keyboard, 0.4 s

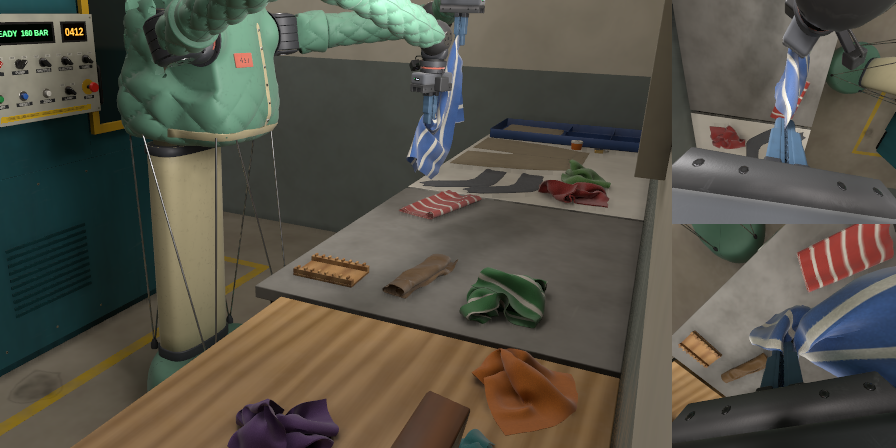R 252 277 1701, -1 100 0, 77 1 64, 3. L 341 81 1825, 0 100 0, -86 0 51, 2. Base. Camera 1393, 1 32 95, 100 -2 0

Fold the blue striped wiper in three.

R> d16 f16 w25 z2 L> x2
